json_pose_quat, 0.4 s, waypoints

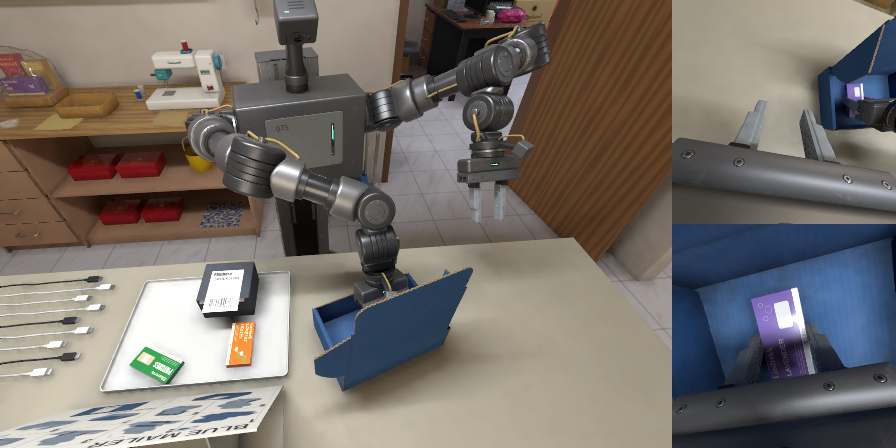R 618 63 869, 34 4 -94, 14 -99 0, 51. L 552 302 1084, 52 -7 -85, -12 -99 0, 41. Base. Camera 969 -145 1544, -71 19 -68, 27 96 -1
{"right": {"position": [0.618, 0.063, 0.869], "rotation": [0.010, -0.983, -0.068, -0.172], "gripper": 0.051}, "left": {"position": [0.552, 0.302, 1.084], "rotation": [0.018, 0.960, -0.058, 0.274], "gripper": 0.041}, "base": [0.000, 0.000, 0.000]}

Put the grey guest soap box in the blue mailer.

{"right": {"position": [0.617, 0.063, 0.862], "rotation": [0.011, -0.983, -0.069, -0.172], "gripper": 0.061}, "left": {"position": [0.552, 0.303, 1.084]}}
